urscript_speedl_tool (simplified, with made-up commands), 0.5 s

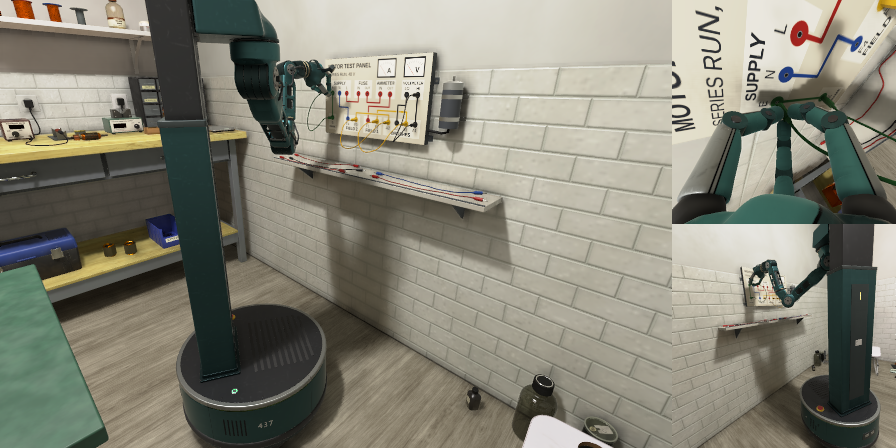R -37 15 1579, 48 54 69, -54 80 -25, 9, tips 0 -10 151, 12 7 153, -12 7 152. Base. Camera 1133, 0 37 93, 100 -1 0

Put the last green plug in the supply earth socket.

speedl(in_tool([0.001, 0.001, -0.009, -0.06, 0.00, -0.01]), a=5)
rq_move(227)
set_thumb([0.000, -0.009, 0.000])
set_index([0.008, 0.004, -0.001])
set_middle([-0.006, 0.004, -0.001])
set_base([0.000, 0.000, 0.000])
